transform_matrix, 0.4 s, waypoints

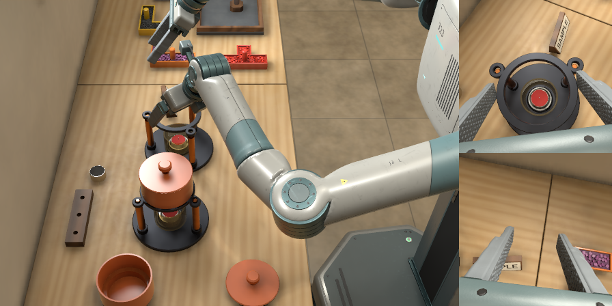R 725 -411 140, 58 -5 -82, -9 -100 0, 64. L 685 -171 138, 27 -50 -82, -88 -48 0, 119. Base. Camera 713 888 1122, -10 -67 -73, -99 14 1
right matrix: 0.813 -0.091 0.575 0.725 -0.077 -0.996 -0.049 -0.411 0.577 -0.004 -0.816 0.140; gripper: 0.064
left matrix: 0.395 -0.878 0.272 0.685 -0.724 -0.480 -0.496 -0.171 0.566 -0.001 -0.825 0.138; gripper: 0.119
base: 0.000 0.000 0.000

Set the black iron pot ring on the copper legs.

right matrix: 0.813 -0.091 0.575 0.725 -0.076 -0.996 -0.049 -0.411 0.578 -0.004 -0.816 0.141
left matrix: 0.395 -0.877 0.272 0.685 -0.724 -0.480 -0.496 -0.170 0.566 -0.001 -0.825 0.126; gripper: 0.109
